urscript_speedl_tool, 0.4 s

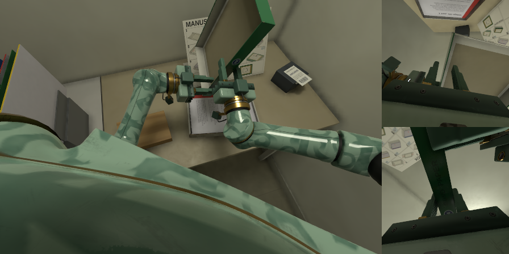R 111 345 385, -11 -21 97, -95 -27 -16, 35. L 68 433 381, 95 26 17, -12 -21 97, 32. Base. Camera 1477, 0 89 45, 100 0 0

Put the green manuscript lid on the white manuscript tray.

speedl(in_tool([0.000, 0.000, 0.000, 0.00, 0.00, 0.00]), a=5) # right
rq_move(196) # right
speedl(in_tool([0.000, 0.010, -0.163, 0.01, 0.00, 0.01]), a=5) # left
rq_move(180) # left
set_base([0.000, 0.000, 0.000])
